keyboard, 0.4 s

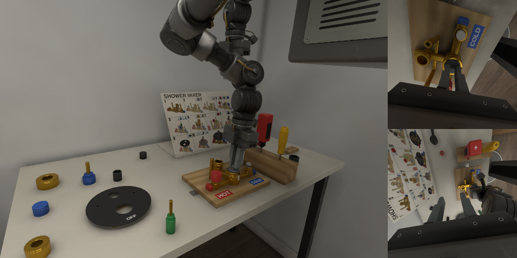R 139 27 786, 0 100 0, 64 0 -77, 37. L 148 300 626, -8 100 -5, 57 0 -82, 13. Base. Camera 386, 1 29 96, 100 -4 0

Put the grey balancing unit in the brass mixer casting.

L> f8 x2
